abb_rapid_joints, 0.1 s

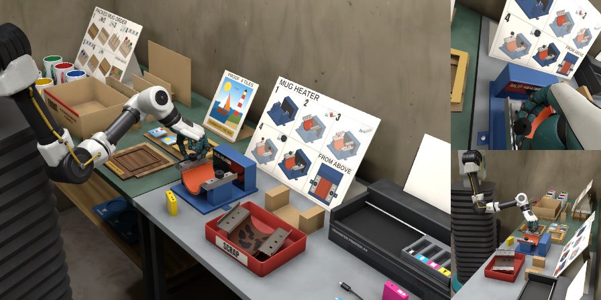R joints 7 15 99 -14 -83 51, 451 -388 107, 0 1 -100, 64 -77 0, 19, tips 11 29 123, 24 63 125, 7 64 125, -10 40 59, -21 39 54. Torso joints 440. Base. Camera -769 -1297 952, 74 48 -48, 54 -84 0
MoveAbsJ [7.1,14.7,99.5,-13.7,-82.7,50.8], vmax, fine, tool0;
g_MoveTo 19.5;
Set_thumb [10.9,29.2,123.3];
Set_index [24.4,63.0,124.5];
Set_middle [6.6,64.4,125.3];
Set_ring [-9.7,40.5,59.4];
Set_little [-21.0,39.3,54.3];
Set_torso [439.5];
Set_base [0.0,0.0,0.0];

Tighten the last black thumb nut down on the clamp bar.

MoveAbsJ [13.0,9.7,92.0,-25.1,-91.5,66.7], vmax, fine, tool0;
g_MoveTo 3.6;
Set_thumb [18.9,47.2,118.3];
Set_index [23.2,57.7,123.0];
Set_middle [5.6,53.4,121.3];
Set_ring [-9.7,41.5,56.4];
Set_little [-21.0,40.3,52.3];
Set_base [0.0,0.1,0.0];
